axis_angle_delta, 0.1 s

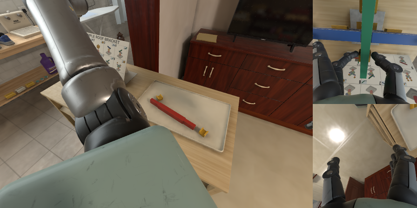R 590 -12 294, 0 0 -100, 0 100 0, 126, tips 0 -75 145, 23 74 147, 0 74 147, -23 74 147. L 12 842 208, -3 -5 -100, -59 80 -2, 31, tips 0 25 145, 23 -97 134, 0 -23 146, -23 -101 130. Base. Head 65 48. Camera 86 75 599, 28 60 -75, 91 -42 0

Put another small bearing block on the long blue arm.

left position: -0.1 0.0 0.4; gripper: 3.1; thumb: 0.0 0.1 0.0; index: 0.0 -0.4 -0.4; middle: 0.0 0.0 0.0; ring: 0.0 -0.1 -0.1
base: 0.0 0.0 0.0
